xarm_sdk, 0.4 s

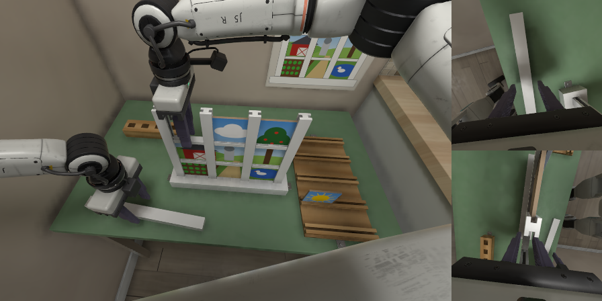R 478 11 967, 0 0 -100, -96 29 0, 31. L 391 182 799, 0 0 -100, 92 -38 0, 60. Base. Head -12 53. Camera 143 -15 1338, 59 -12 -80, -21 -98 0
right.set_servo_cartesian([478.4, 11.5, 967.0, 180.0, -0.1, -106.7])
right.set_gripper_position(204)
left.set_servo_cartesian([390.8, 182.3, 799.4, 179.9, -0.1, 67.6])
left.set_gripper_position(396)
base.move(0.0, 0.0, 0.0)
head.move(-11.9, 53.1)

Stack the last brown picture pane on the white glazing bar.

right.set_servo_cartesian([456.3, 17.1, 1014.2, 180.0, 0.0, -106.7])
left.set_servo_cartesian([390.7, 182.3, 799.5, 179.9, -0.1, 67.6])
head.move(-11.8, 53.1)
